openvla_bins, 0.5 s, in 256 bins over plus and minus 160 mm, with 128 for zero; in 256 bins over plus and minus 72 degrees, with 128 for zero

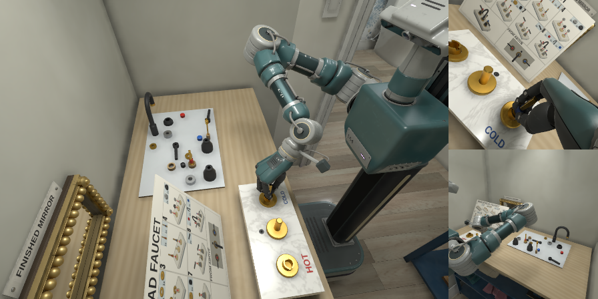R 141 132 724, 5 71 70, -92 31 -24, 0, tips 16 39 123, 30 54 126, 6 45 121, -10 43 56, -22 41 51. Base. Camera 717, -2 -67 -74

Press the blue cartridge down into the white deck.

128 124 123 128 128 127 0 125 105 138 136 143 134 129 133 130 128 128 128 128 128 128 128 128 128
